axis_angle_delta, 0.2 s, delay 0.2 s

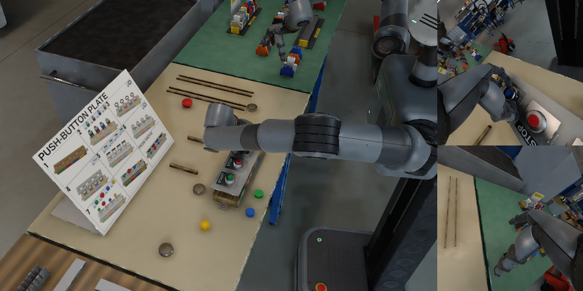R 442 -429 153, 0 0 -100, 58 -82 0, 96, tips 17 -13 122, 29 106 123, 6 107 125, -18 107 121. L 505 29 63, -1 -1 -100, 56 83 -1, 20, tips 17 -21 108, 26 -70 109, 6 -45 64, -14 -43 56. Base. Camera 455 949 991, 10 -70 -71, -99 -14 0

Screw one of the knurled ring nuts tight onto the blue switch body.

right position: 0.0 -0.1 0.0
left position: -0.2 -0.2 0.0; rotation: 0.01 0.01 -1.00 24.4; gripper: 0.5; thumb: 0.4 -2.5 -1.0; index: -0.2 2.2 -1.2; middle: 0.0 0.0 0.0; ring: 0.0 0.0 0.0
base: 0.0 0.0 0.0
